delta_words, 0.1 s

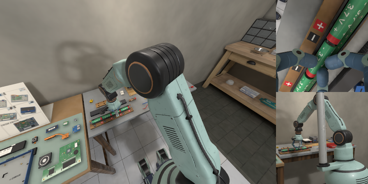R -163 597 356, 0 100 0, -44 0 90, 13, tips 0 -16 130, 11 7 129, -11 7 129. Camera 625, 0 73 68, 100 0 0

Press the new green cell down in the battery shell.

R down 14 tipaway 0 close 2t500502501i499499502m501498502
